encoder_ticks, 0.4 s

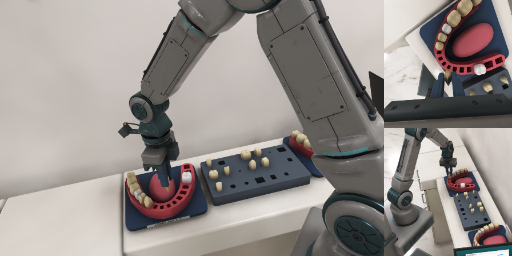R joints 11 25 11 115 -8 41 -15, 508 -12 133, 0 -1 -100, 36 -93 1, 15. Torso joints 532. Base. Camera 78 379 627, 54 -66 -52, -81 -58 -11
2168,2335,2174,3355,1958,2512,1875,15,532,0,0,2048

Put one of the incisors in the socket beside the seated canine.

2115,2370,2168,3297,1963,2530,1957,0,532,0,0,2048
